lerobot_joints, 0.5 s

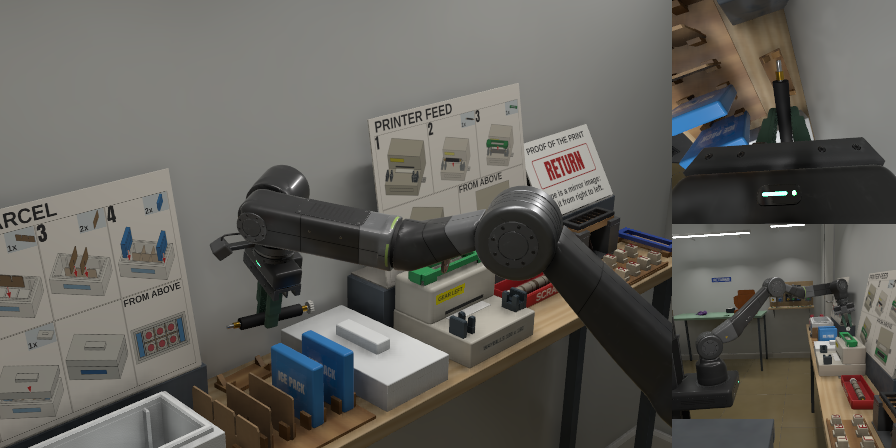R joints -21 60 25 -9 84 -49, 801 174 120, 23 -8 -97, 91 -33 24, 19. Torso joints 372. Camera -147 1123 780, 60 -71 -35, -77 -64 -1
{"j1.pos": -20.6, "j2.pos": 60.3, "j3.pos": 24.9, "j4.pos": -8.7, "j5.pos": 84.0, "j6.pos": -49.3, "grip.pos": 17, "t1.pos": 372.4}

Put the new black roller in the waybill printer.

{"j1.pos": -15.0, "j2.pos": 50.1, "j3.pos": 34.6, "j4.pos": -3.8, "j5.pos": 94.4, "j6.pos": -11.0, "grip.pos": 0, "t1.pos": 372.3}
